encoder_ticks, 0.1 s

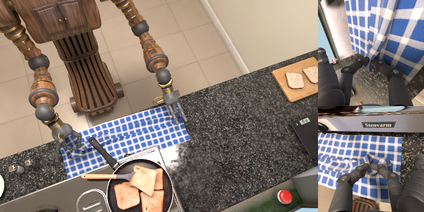R joints 9 -7 104 8 -75 79, 620 -148 65, 60 23 -77, 22 -97 -12, 1, tips 0 -13 145, 23 100 131, 0 5 147, -23 96 135. L joints 4 21 97 13 -57 3, 629 382 28, 70 9 -71, -72 5 -70, 1, tips 0 9 145, 23 -101 130, 0 -10 147, -23 -98 133. Torso joints 828. Camera 976 55 1257, -32 20 -93, 37 93 7
2146,1973,3230,2135,1190,2950,1,0,-13,145,23,100,131,0,5,147,-23,96,135,2095,2287,3152,2199,1402,2085,1,0,9,145,23,-101,130,0,-10,147,-23,-98,133,828

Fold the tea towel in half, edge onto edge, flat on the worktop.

2146,1973,3230,2133,1188,2950,0,0,-12,145,23,100,131,0,4,146,-23,101,130,2097,2285,3149,2198,1402,2083,0,0,8,145,23,-101,130,0,-8,146,-23,-101,130,828
